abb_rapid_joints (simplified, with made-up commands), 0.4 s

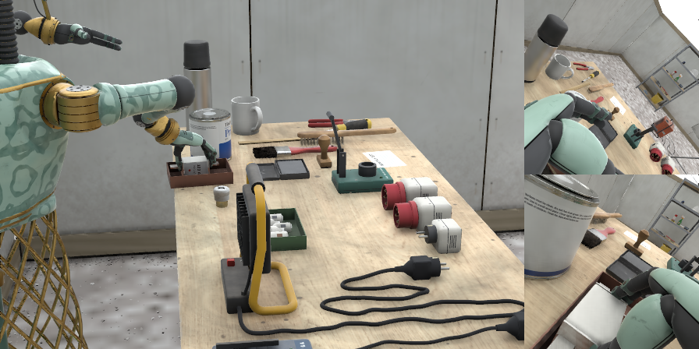R joints 90 14 64 90 41 77 -43, 503 -67 34, 28 15 -95, 77 -62 13, 59, tips 12 6 105, 18 78 107, 3 75 105. L joints 144 75 58 129 117 25 -83, 369 80 342, -1 -99 -11, -95 -3 32, 81, tips 13 10 103, 18 -89 104, 3 -89 105. Torso joints 748. Camera -960 -1463 718, 73 59 -33, 63 -78 -2
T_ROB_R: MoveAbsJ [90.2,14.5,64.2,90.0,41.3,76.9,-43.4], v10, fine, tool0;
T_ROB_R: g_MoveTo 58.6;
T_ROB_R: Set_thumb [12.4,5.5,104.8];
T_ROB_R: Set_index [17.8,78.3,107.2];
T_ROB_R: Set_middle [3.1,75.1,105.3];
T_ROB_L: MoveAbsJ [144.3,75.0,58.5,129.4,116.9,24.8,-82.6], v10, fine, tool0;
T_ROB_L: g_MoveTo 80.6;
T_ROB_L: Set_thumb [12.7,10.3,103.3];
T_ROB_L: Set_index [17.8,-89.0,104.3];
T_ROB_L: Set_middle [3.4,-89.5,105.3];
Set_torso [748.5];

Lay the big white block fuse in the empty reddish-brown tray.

T_ROB_R: MoveAbsJ [90.2,14.5,64.2,89.9,41.5,76.7,-43.5], v10, fine, tool0;
T_ROB_R: g_MoveTo 66.7;
T_ROB_R: Set_thumb [12.5,0.1,104.7];
T_ROB_R: Set_index [18.1,80.4,107.1];
T_ROB_R: Set_middle [3.0,80.2,105.2];
T_ROB_L: MoveAbsJ [144.2,74.9,58.5,129.3,117.0,24.7,-82.7], v10, fine, tool0;
